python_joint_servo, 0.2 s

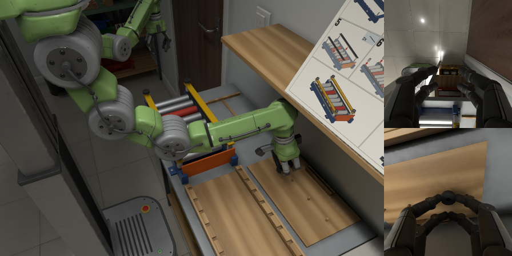R joints 13 14 22 65 147 107 53, 607 -316 53, 24 -4 -97, 17 98 0, 23, tips 19 -18 147, 18 20 146, -18 6 142, -18 -6 142. L joints 40 7 41 69 71 -161 -149, 434 492 151, 0 0 -100, 100 0 0, 39, tips 18 28 146, 18 -28 147, -18 -28 147, -18 27 147. Torso joints 781. Base. Camera 118 -758 799, 25 69 -68, 92 -39 -5
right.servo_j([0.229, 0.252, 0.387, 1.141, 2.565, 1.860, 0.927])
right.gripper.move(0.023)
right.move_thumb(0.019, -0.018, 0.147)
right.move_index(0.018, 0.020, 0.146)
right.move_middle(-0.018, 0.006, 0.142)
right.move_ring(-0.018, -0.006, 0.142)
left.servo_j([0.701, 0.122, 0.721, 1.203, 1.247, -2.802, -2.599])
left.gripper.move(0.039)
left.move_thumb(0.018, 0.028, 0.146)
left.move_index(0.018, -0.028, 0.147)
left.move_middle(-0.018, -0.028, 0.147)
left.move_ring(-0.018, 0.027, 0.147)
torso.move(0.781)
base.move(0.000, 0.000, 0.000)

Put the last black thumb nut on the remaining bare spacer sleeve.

right.servo_j([0.175, 0.089, 0.482, 1.307, 2.497, 1.973, 0.924])
right.gripper.move(0.008)
right.move_thumb(0.019, -0.004, 0.141)
right.move_index(0.018, -0.001, 0.139)
right.move_middle(-0.018, 0.001, 0.140)
right.move_ring(-0.018, 0.000, 0.139)
left.gripper.move(0.040)
left.move_ring(-0.018, 0.027, 0.146)
